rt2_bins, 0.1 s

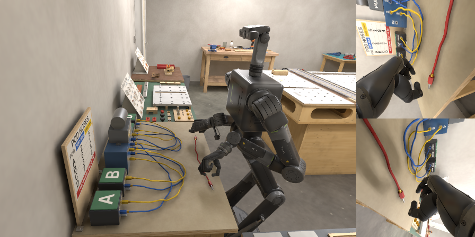R 210 -215 55, 0 -70 -72, 100 1 -1, 13, tips 17 27 106, 18 66 108, 6 43 74, -10 40 66, -22 39 60. L 220 227 50, 14 68 -72, -98 20 -1, 12, tips 18 -28 106, 17 -67 108, 6 -44 74, -10 -41 66, -22 -40 59. Base. Camera 483 1093 784, -10 -90 -43, -99 9 5

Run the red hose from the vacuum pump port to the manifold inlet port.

0 127 128 126 128 128 128 220 128 128 128 128 128 128 128 128 128 128 128 128 128 128 128 127 128 127 127 127 129 221 128 128 128 128 128 128 128 128 128 128 128 128 128 128 128 128 128 128
